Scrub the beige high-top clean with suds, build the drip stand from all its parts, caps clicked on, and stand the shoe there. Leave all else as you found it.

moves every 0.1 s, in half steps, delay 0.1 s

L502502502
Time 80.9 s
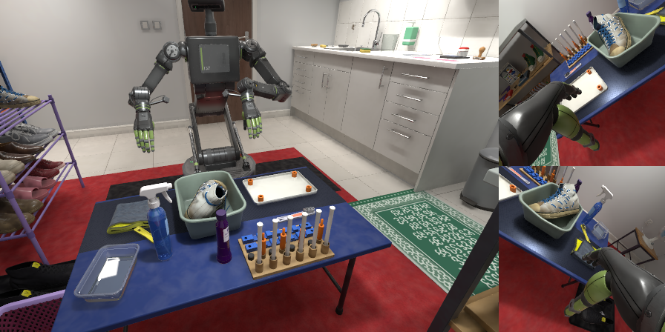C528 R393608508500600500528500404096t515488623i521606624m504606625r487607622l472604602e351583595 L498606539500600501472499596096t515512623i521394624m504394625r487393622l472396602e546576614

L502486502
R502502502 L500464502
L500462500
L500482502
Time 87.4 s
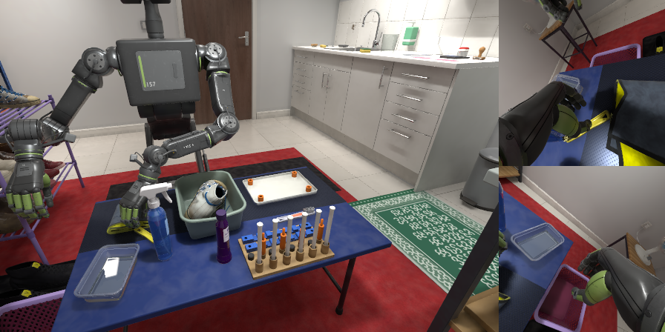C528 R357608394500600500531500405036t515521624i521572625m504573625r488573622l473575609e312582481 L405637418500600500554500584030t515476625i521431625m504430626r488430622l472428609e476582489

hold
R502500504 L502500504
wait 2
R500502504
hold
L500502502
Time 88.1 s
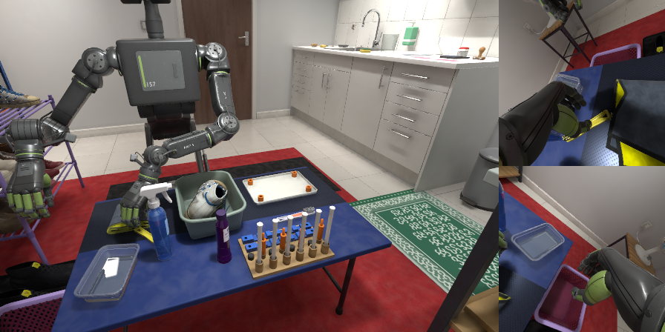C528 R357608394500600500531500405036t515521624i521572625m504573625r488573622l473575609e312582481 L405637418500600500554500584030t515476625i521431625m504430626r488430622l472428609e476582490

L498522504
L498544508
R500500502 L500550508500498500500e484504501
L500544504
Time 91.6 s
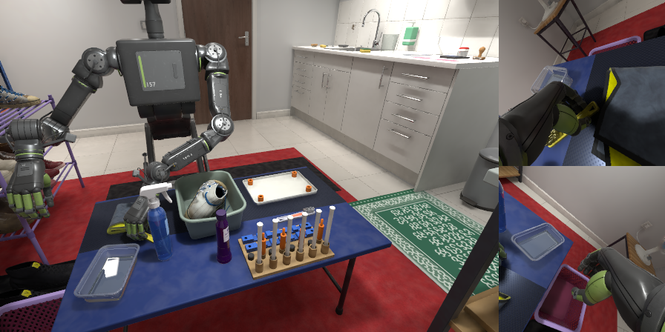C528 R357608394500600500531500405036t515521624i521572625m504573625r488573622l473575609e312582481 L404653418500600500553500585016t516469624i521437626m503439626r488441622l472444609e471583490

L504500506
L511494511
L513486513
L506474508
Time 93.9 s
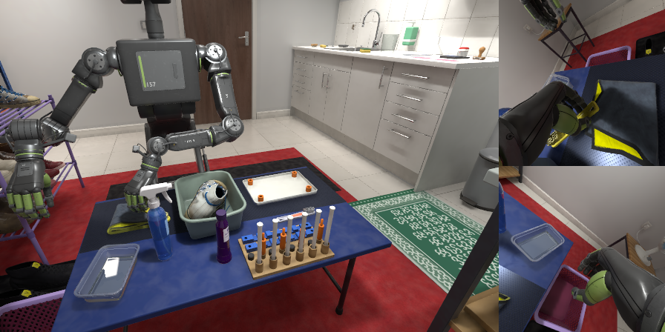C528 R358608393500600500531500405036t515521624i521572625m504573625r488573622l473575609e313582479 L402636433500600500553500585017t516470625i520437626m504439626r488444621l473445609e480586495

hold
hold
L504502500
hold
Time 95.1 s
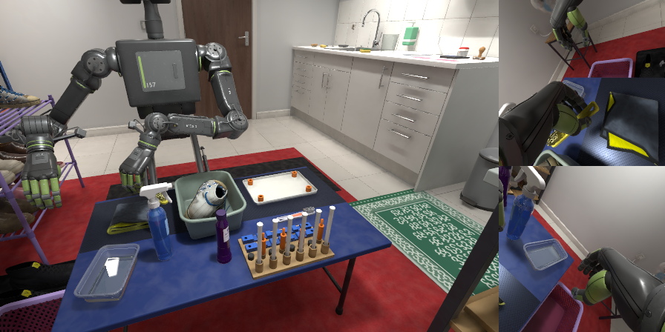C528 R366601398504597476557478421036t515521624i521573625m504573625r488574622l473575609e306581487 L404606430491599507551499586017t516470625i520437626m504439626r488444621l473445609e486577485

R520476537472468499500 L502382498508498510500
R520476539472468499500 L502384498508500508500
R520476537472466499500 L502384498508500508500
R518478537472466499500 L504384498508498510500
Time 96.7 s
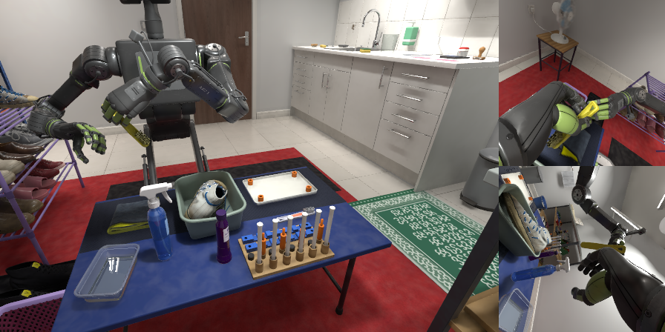C528 R382579425555553436583454532036t515521624i521573625m504573625r488574622l473575609e296572508 L406548422432551553549478584017t517470625i521437627m504439626r488444621l473445609e485560473

R518480533472466499500 L507510486536494540500
R518478531472468499500e509512482 L507510486536494540500
R518478531472468499500 L507514488536494540500
R518480531474468501500 L505522490536494540500e485532519
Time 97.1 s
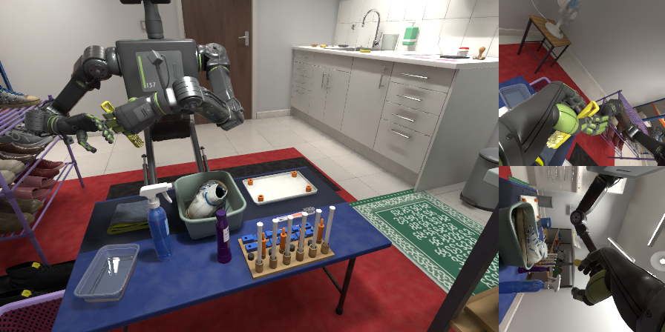C528 R386574431568541440573462557036t515521624i521573625m504573625r488574622l473575609e298576507 L407548419421518558553472580017t517470625i521437627m504439626r488444621l473445609e482567475

R515482527476472501500 L505528490536492540500e491530520
R513484523478476499500 L505534490536492538500e491530520
R511488517486482499500 L504530492528496531500e491520514
R506496508494492500500
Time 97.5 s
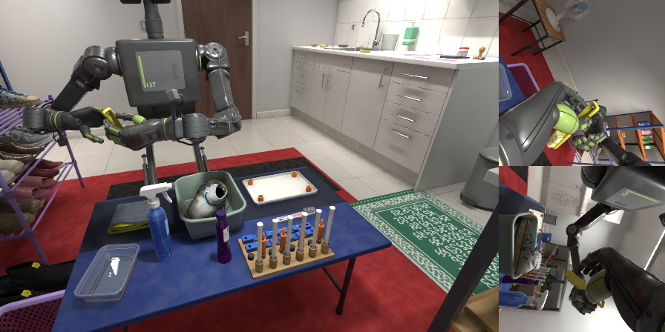C528 R390569437580531449559474577036t515521624i521573625m504573625r488574622l473575609e300577502 L408553416419476553558467574017t517470625i521437627m504439626r488444621l473445609e479576482

R502500504 L502504502
hold
R500500502500500500500 L500502504500498500500
L500500502
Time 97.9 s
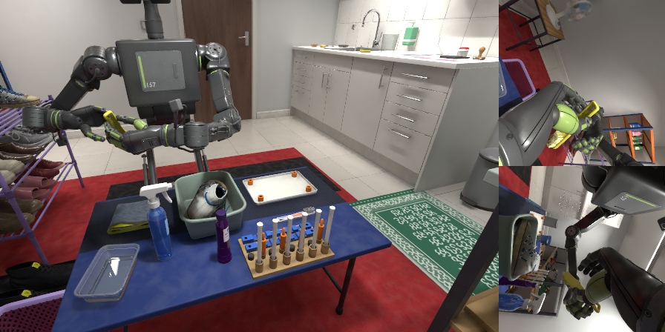C528 R390569437581531449558475577036t515521624i521573625m504573625r488574622l473575609e299577502 L408553415419474553559467574017t517470625i521437627m504439626r488444621l473445609e479576482

L502500502500500500500
hold
hold
R522498497510500502500
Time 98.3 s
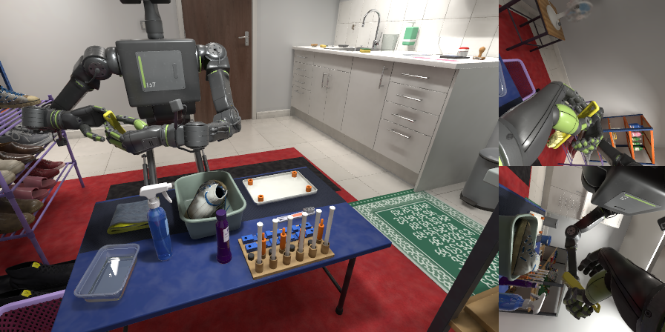C528 R390569437581531450558475577036t515521624i521573625m504573625r488574622l473575609e299577501 L408553415419474552558467574017t517470625i521437627m504439626r488444621l473445609e479576482

R542496490522502501500
R549498486524502501500
R547502486518502501500
R541508486510500502500
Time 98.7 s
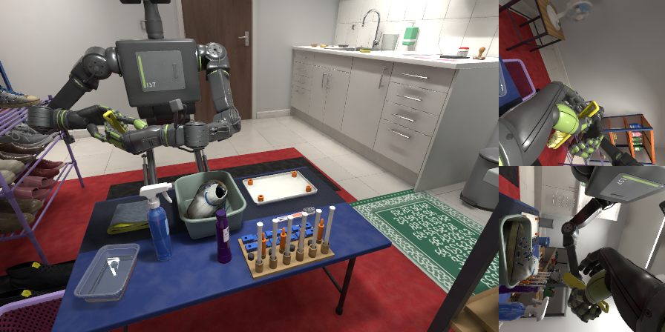C528 R398569434580538454559465573036t515521624i521573625m504573625r488574622l473575609e300576494 L408553415419474552558467574017t517470625i521437627m504439626r488444621l473445609e479576482

R533512486
R525512489
R518508493
R510506498
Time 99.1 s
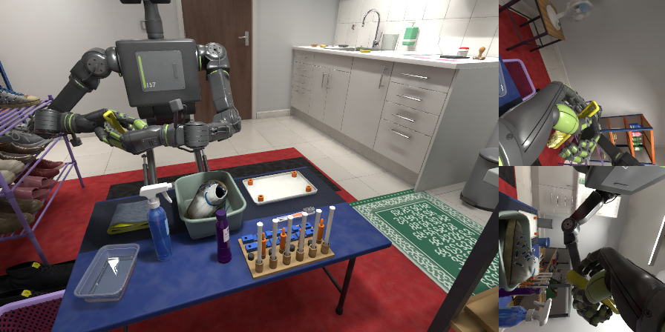C528 R405571431580540455559463572036t515521624i521573625m504573625r488574622l473575609e304578486 L408553415419474552558467574017t517470625i521437627m504439626r488444621l473445609e479576482

hold
hold
hold
R500500502t500512500i500489500m500489500r500488500l500489500
Re496494496
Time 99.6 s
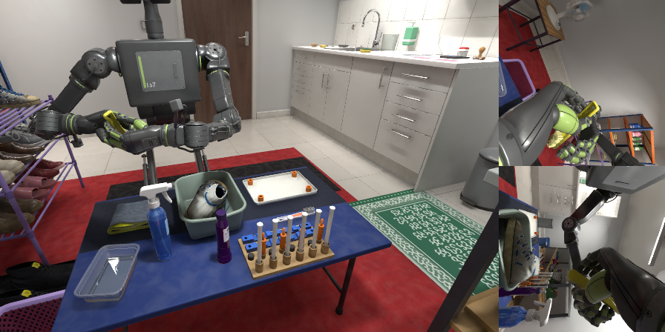C528 R405571431580540455559463572036t515522624i521573625m504572625r488573622l472574609e304578486 L408553415419474552558467574017t517470625i521437627m504439626r488444621l473445609e479576482

Rt500512500i500488500m500488500r500487500l500488500
Rt501505498i500498499m500500499r500496500l500496500
Rt503522492i499490496m500497498
Rt505538481i499482492m500493496r500499499 L500500504
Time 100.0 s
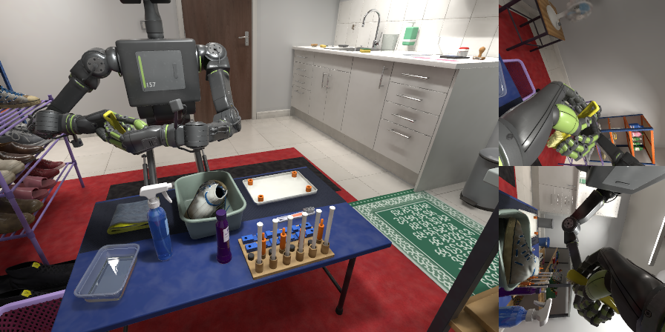C528 R405571431580540455559463572019t515530625i521564626m504563625r487561622l472562610e304577485 L408554415419474552558467574017t517470625i521437627m504439626r488444621l473445609e479576482

Rt506542477i499477490m501489495r501496498
Rt505540478i499476490r501493497 Lt500477492i499516495
Rt505540478i499474489m501487495r501492497l500498500
hold
hold
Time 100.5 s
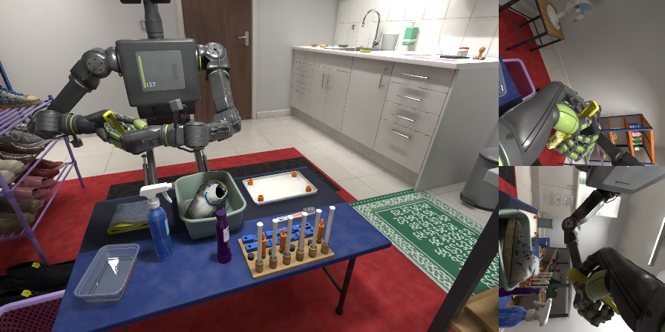C528 R405571431580540455559463572016t516533624i519565625m504564625r488562622l472561610e304578485 L408553415419474552558467574017t518469625i520436627m504439626r488444621l473445609e479576482

Lt500488497i500508498m500505498
Lt500501500i501500500m500501500
Lt500502500i500498500m500498500r500498500l500498500
Lt500504500i500496500m500496500r500495500l500495500
Lt499509500i499491499m500490499r500487500l499486500
Lt498507499i500493498m500490498r500487500l500486500
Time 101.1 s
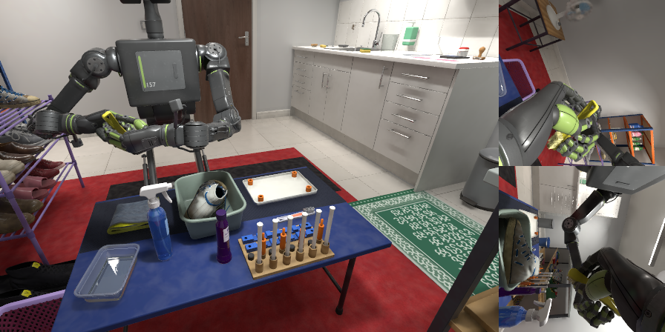C528 R405571431580540455559463572015t516533624i518565625m504563625r488561621l472560610e304577485 L408553415419474552558467574028t517475625i520430627m504433627r488438621l472439609e479576482

Lt498503500i501496498m500494499r500490500
Rt503540478i502473489 Lm500499500l500494500
L506502500t499499500i502501499m500502500
L516506493i501503500
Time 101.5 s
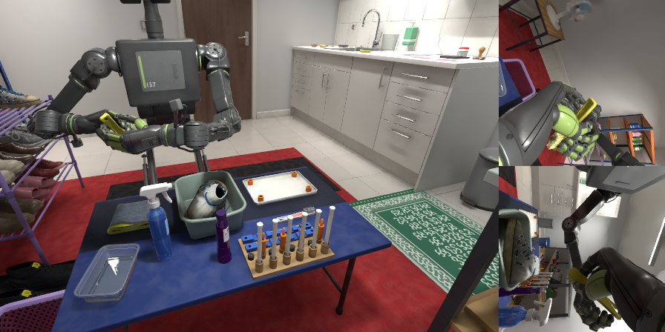C528 R405571431580540455559463572015t516533624i516565625m504563625r488560621l472560610e304577485 L408554415419474552558467574036t515478625i521425625m504428626r488429621l472428609e479576482

L525508487i501504500
Rt501540478i504472489r500496499 L533510482
R499518486508508506500 L541508488498500496500
R498550456519520515500 L550506498494498490500i499501501
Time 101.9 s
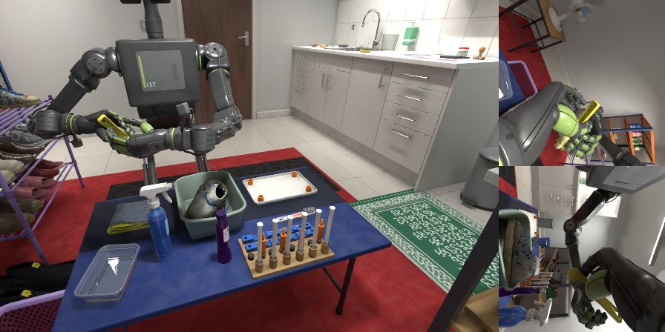C528 R405573430578542454561462570015t517533624i519565625m504562625r487559621l472560610e304577485 L415555412419475552558467574033t515477624i522429625m504429625r488429621l472427609e481573480

R497570434527526523500 L565504515487494483500
R496576426531528524500t500540478i500473489r501494498 L580498534479492475500
R496578426531530524500 L590494548474492467500
R496578426529530525500i497476490 L595492551474490465500
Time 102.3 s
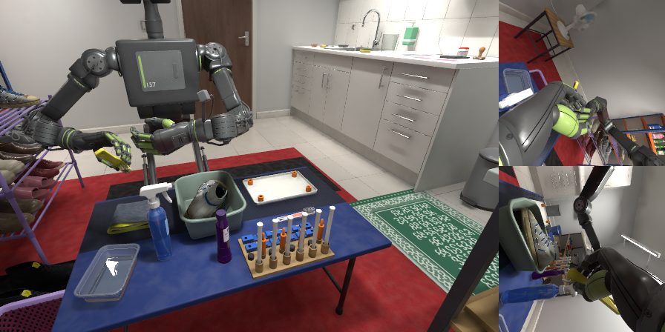C528 R404590414559565452580461547015t513530624i530560625m505562625r488563623l472560610e305575477 L431556417413498550548468582033t515477624i521430626m504429625r488428621l472427609e495573486

R498578424529530525500t504543477i491486494r501490496 L574494540481492473500
R498578424529530525500t507542478i492488495m499490495 L535498522491498486500
R496578424531530524500t507541479i495484493
R496578426531530524500t507541479i496480492m500488495r501491496
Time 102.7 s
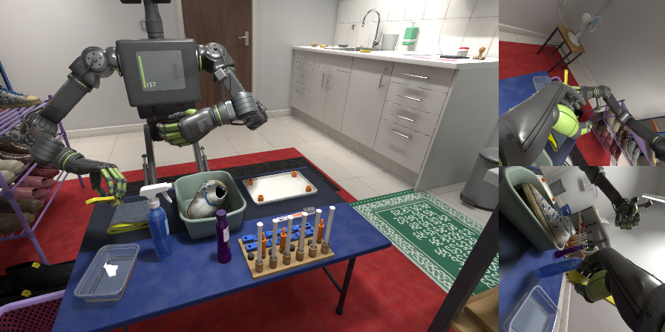C528 R402608397536584460593470519016t513532623i524563625m503563625r488562622l472560610e314576466 L441556422412513546541469586033t515477624i521430626m504429625r488429621l472427609e504572492

R498576428529528525500t506541478i496477490
R499572430527526525500
R499564446521522519500t506541478i500475489r500494498
R500556468511514511500
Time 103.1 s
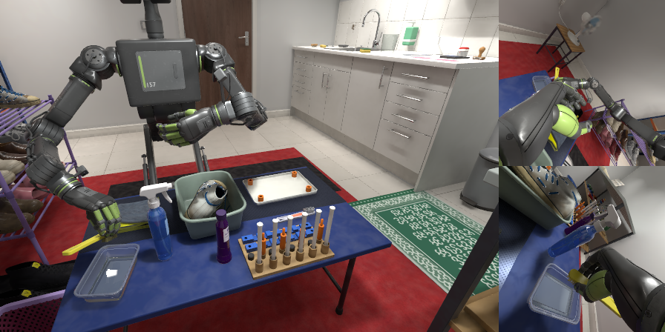C528 R401622384515595472599483498016t514532623i518564625m503562625r488560621l472560610e324576457 L441556422412513546541469586033t515477624i521430626m504429625r488429621l472427609e504572492

R499548488504506506500
R502538498i495478491
R502526502
hold
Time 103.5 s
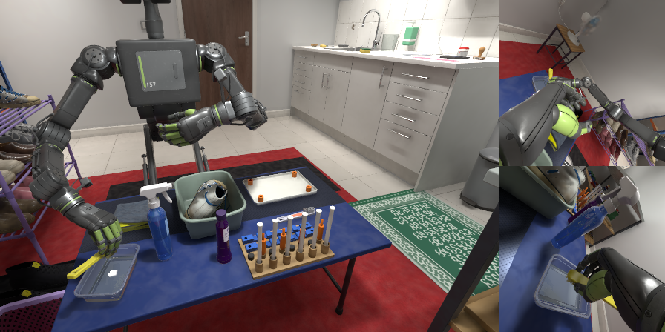C528 R401632381511596475599487493016t514532624i524563625m503563625r487562622l472560610e331578454 L441556422412513547541469586033t515477624i521430626m504429625r488429621l472427609e504572492

R500502502i497476490
hold
hold
R503518512i502474488
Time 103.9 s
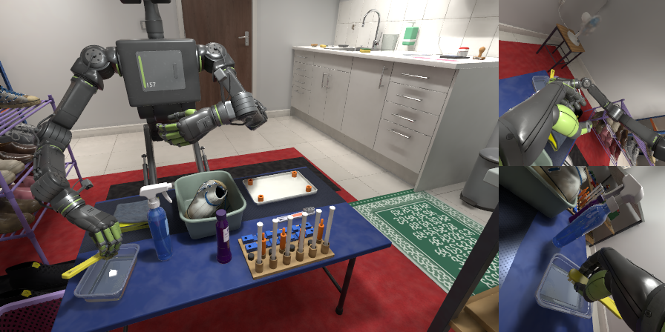C528 R401633381511596475599487493016t514533623i517564625m503562625r487560621l472560610e332578454 L441556422412513547541469586033t515477624i521430626m504429625r488429621l472427609e504572492

R503536520
R503544518
R502540508i495478491
R502536504
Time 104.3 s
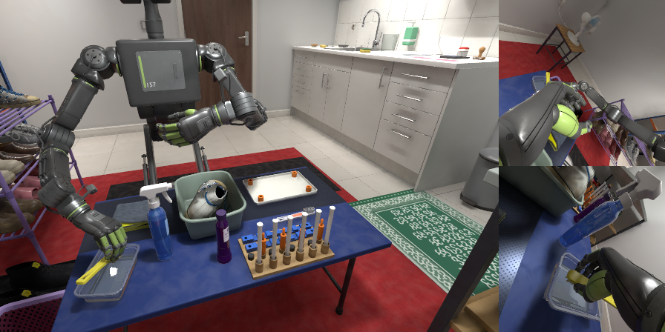C528 R401641383511596475599487493016t514531624i526562625m504562625r487562622l472560610e333581457 L441556422412513547541469586033t515477624i521430626m504429625r488429621l472427609e504572491

R500530502
R500522502
R500514502t506542478i497476490
R502508502
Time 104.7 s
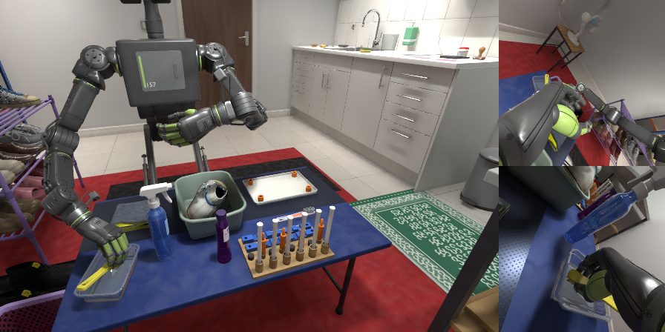C528 R401646383511596475599487493016t514532624i523563625m503562625r487561621l472560610e335582457 L441556422412513547541469586033t515477624i521430626m504429625r488429621l472427609e504572491

hold
hold
R500498502
R500500502
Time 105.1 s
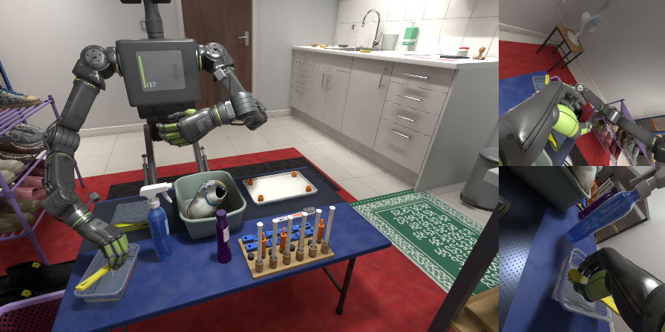C528 R401647383511596475599487493016t515532624i521564625m503562625r487561621l472560610e336583457 L441556422412513547541469586033t515477624i521430626m504429625r488429621l472427609e504572491

R500504502
R500510502
R500510502
R500500502
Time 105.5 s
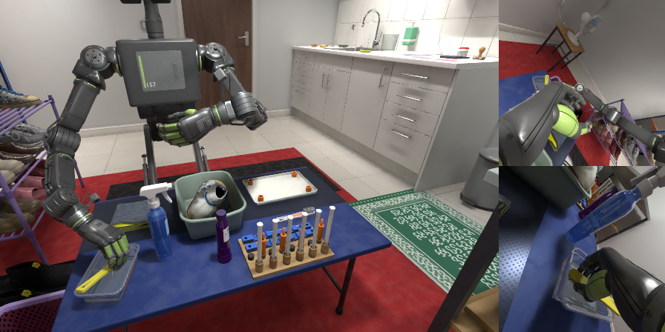C528 R401648383511596475599487493016t515532624i521564625m503562625r487561621l472560610e337583457 L441556422412513547541469586033t515477624i521430626m504429625r488429621l472427609e504572491

hold
hold
Rt504541478i499474489m502488494r501494498
hold
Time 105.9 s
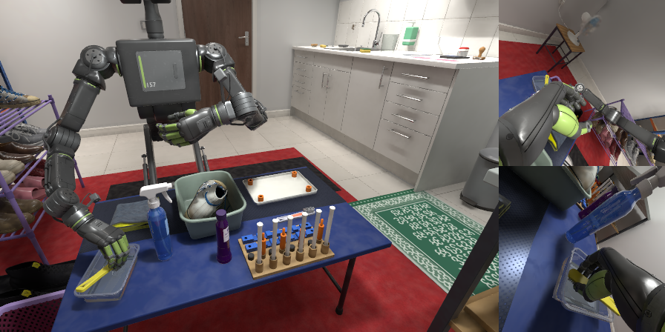C528 R401647383511596475599487493016t515532624i520564625m504562625r487561621l472560610e337583457 L441556422412513547541469586033t515477624i521430626m504429625r488429621l472427609e504572491

hold
hold
R500502502
R500504502
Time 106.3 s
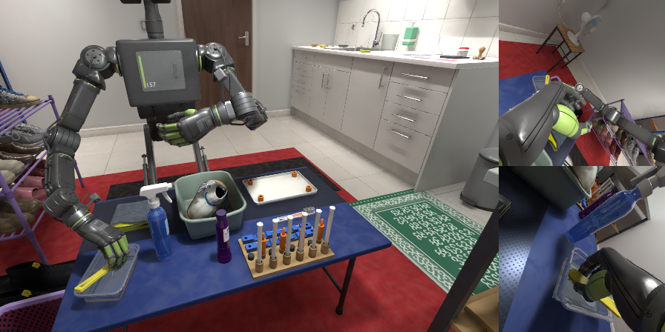C528 R401647383511596475599487493016t515532624i519564625m505562625r487560621l472560610e337583457 L441556422412513547541469586033t515477624i521430626m504429625r488429621l472427609e504572491

R500506502
R500500502
hold
hold
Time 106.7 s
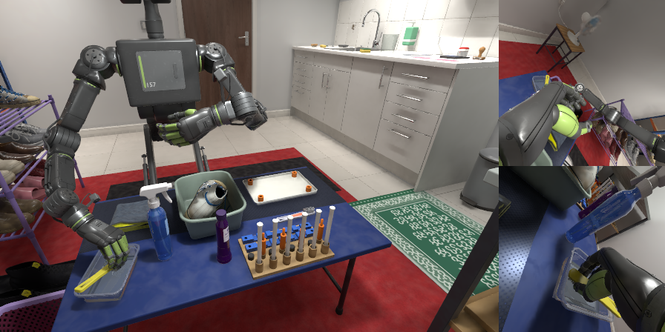C528 R401647383511596475599487493016t515532624i519564625m505562625r487560621l472560610e337583457 L441556422412513547541469586033t515477624i521430626m504429625r488429621l472427609e504572491

hold
hold
hold
R502498502
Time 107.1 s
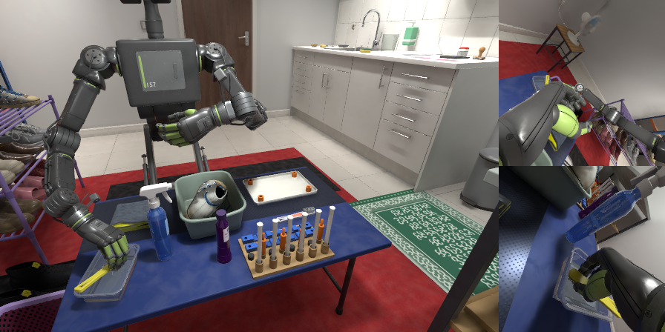C528 R401647383511596475599487493016t515532624i519564625m505562625r487560621l472560610e337583457 L441556422412513547541469586033t515477624i521430626m504429625r488429621l472427609e504572491

R502488502
R500476502
R500462502
R502454502
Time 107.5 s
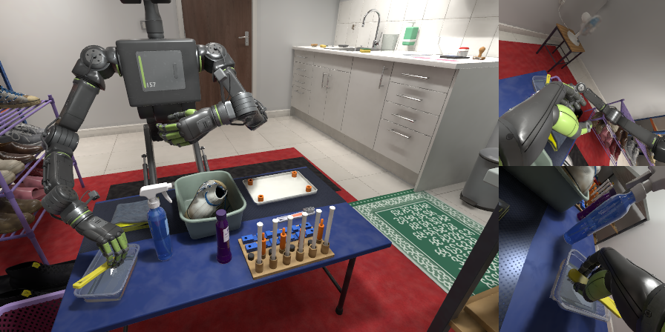C528 R401644383511596475599487493016t515532624i519564625m505562625r487560621l472560610e335582457 L441556422412513547541469586033t515477624i521430626m504429625r488429621l472427609e504572491

R500442502
R500436502
R500456502t503541479m500488495
hold
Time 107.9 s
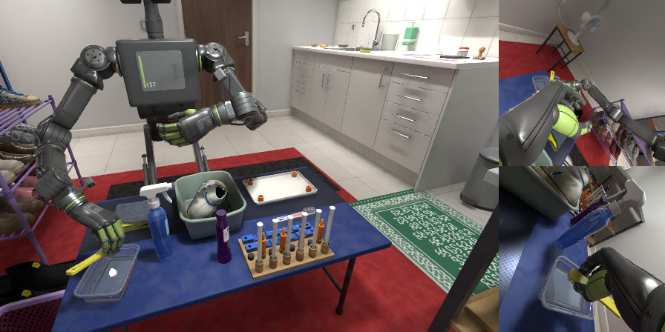C528 R401631383511596475599487493016t515532624i519564625m504562625r487560621l472560610e329579456 L441556422412513547541469586033t515477624i521430626m504429625r488429621l472427609e504572491

hold
hold
hold
hold
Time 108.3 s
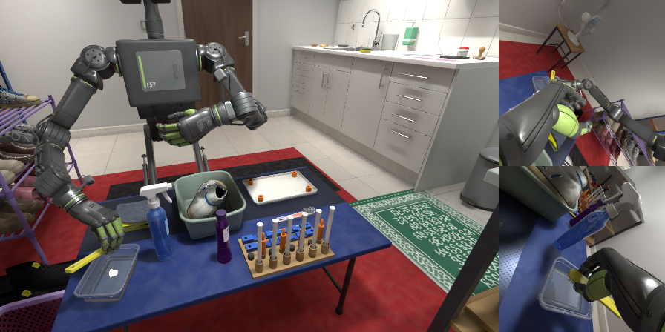C528 R401631384511596475599487493016t515532624i519564625m504562625r487560621l472560610e329579456 L441556422412513547541469586033t515477624i521430626m504429625r488429621l472427609e504572491

R502496502 L500498502
R502486502e502484496 L500488502e498482494
R500472502e502468496 L500472504e498466494
R500458500e502458498 L502458504e498456494
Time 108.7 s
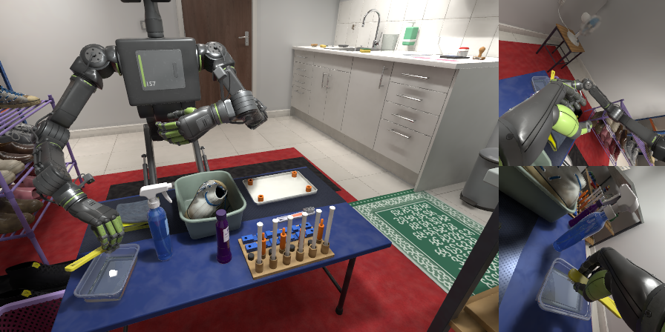C528 R401629383511596475599487493016t515532624i519564625m504562625r487560621l472560610e329578456 L440553422412513547541469586033t515477624i521430626m504429625r488429621l472427609e504571491

R500450502e502456496 L502450504e498452492
R500450502t502541478i501473488e500456496 L502452502e498452492
R500456502e502458498 L500458502e498454492
R500462502i500474489e504460498 L500462502e496456494
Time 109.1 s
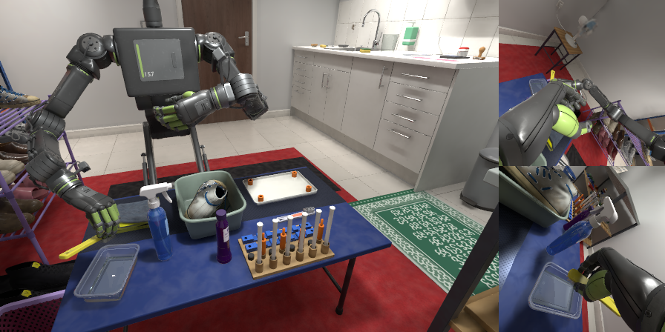C528 R401618383511596475599487493016t514532624i522564625m504562625r487561621l472560610e329568456 L441543422412513547541469586033t515477624i521430626m504429625r488429621l472427609e504562491

R502462502i497477490e504460498 L502464504e496458494
R502464502i499475489e504460498 L502464504e496458496
R500462502t504540479i502474488e504460498 L500464502e498456494
R500460502i500475489e504460498 L500462502e498456494
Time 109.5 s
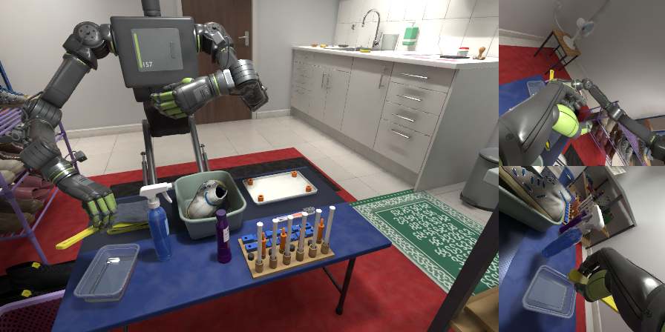C528 R401610383511596475599487493016t513532624i518564625m504563625r487561622l472560610e329560456 L441534422412513547541469586033t515477624i521430626m504429625r488429621l472427609e504553491

R500462504e504460498 L502462504e496458494
R502468504e506462498 L502468504e496460496
R500478502t504541478i497478491m500488494e508468500 L500480502e496466496
Re508484498
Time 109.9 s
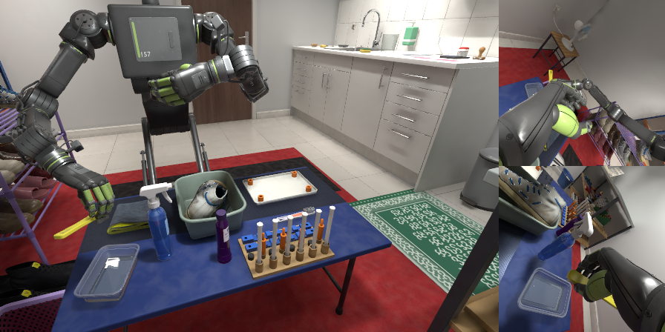C528 R401602383511596475599487493016t513532624i524562625m504563625r487562622l472560610e329549456 L441526422412513547541470586033t515477624i521430626m504429625r488429621l472427609e504543491

L502500504
hold
hold
Rt506541478i495479491
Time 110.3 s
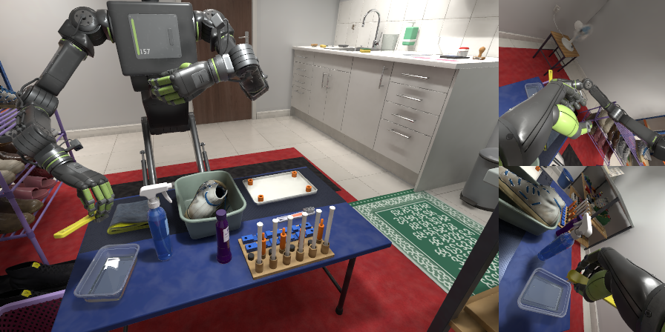C528 R401602383511596475599487493016t513531624i525562625m504563625r488562622l472560610e329549456 L441526422412513547541469586033t515477624i521430626m504429625r488429621l472427609e504543492

hold
L502506502500498498500
Ri498477490 L506518502502496494500
L510532502505492490500
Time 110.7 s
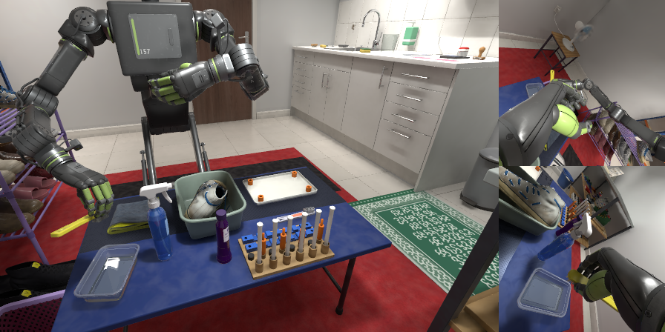C528 R401602383511596475599487493016t514532624i522563625m503562625r487562622l472560610e329549456 L441527422412514546540469586033t515477624i521430626m504429625r488429621l472427609e504543492

L516546499507486486500e505508512
L524562499507482480500e505514520
L532574498507478476500e509514526
L540586502509474472500e514514531
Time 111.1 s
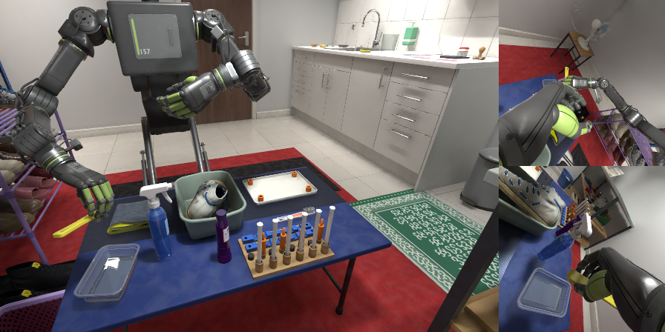C528 R401602383511596475599487493016t514531624i525562625m504562624r488562622l472560610e329549456 L446541421410525535522459588033t515477624i521430626m504429625r488429621l472427609e507546498

L546594506510472467500e518514537
Rt506542478 L557600509508468464500e520514543
L567602515506466460500e520514549
L575600520504466458500e521512553
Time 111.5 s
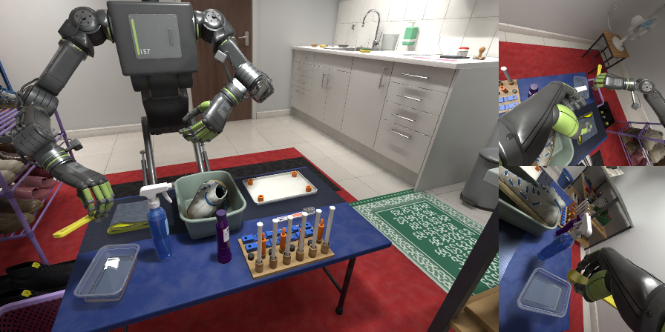C528 R401602383511596475599487493016t514531624i525562625m504562624r488562622l472560610e329549456 L456560421412544519494451587033t515477624i521430626m504429625r488428621l472427609e510549506

L581596526502466456500e521510557
L588588532498466454500e521506561
L590576538494470452500
Rt507542478i494477490 L588562542490472452500
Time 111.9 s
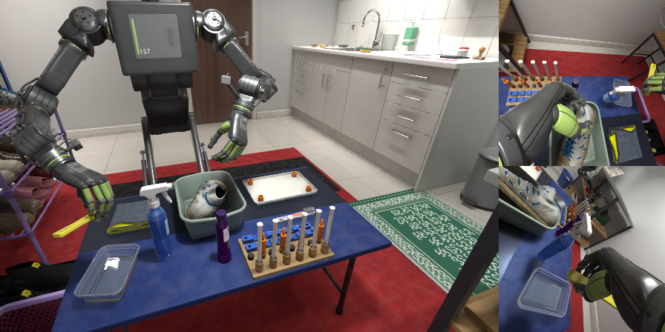C528 R401602383511596475599487493016t514531624i525562625m504562624r488562622l472560610e329549456 L477583427433574496453462580033t515477624i521430626m504429625r488428621l472427609e517551524

L582546544486476455500e521496563
L574530544482482455500e523490563
Ri505474489 L564518545480486457500e521484559
Rt502540478i505473488 L550506544478492459500e517482555
